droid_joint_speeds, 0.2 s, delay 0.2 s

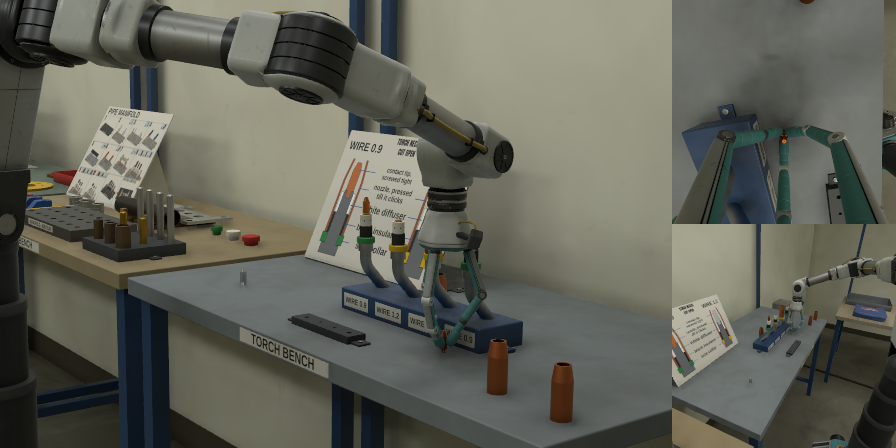R joints 74 74 -97 75 -89 66 51, 481 -529 23, 0 0 -100, -64 77 0, 6, tips 0 -9 199, 7 5 199, -10 5 199. Torso joints 433. Base. Camera -818 -1569 482, 70 69 -17, 70 -71 1

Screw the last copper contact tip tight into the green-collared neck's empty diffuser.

[0.17, 0.11, 0.09, 0.15, -0.05, 0.25, 0.04, 1.00, 0.000, 0.000, 0.000, 0.000, 0.000, 0.000, 0.000, 0.000, 0.000, 0.000, 0.000, 0.000, 0.00]
